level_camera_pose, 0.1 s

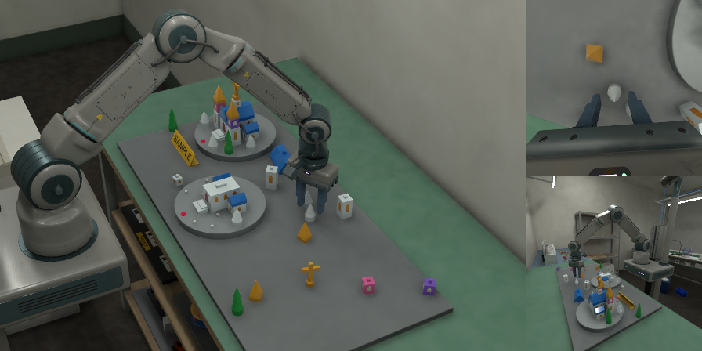R 110 1173 1423, 0 100 0, -83 0 55, 42. Base. Camera 2052, 0 61 79, 100 0 0
R527793606500600500417500555042 B500500500

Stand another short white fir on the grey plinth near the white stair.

R527799606500600500417500555042
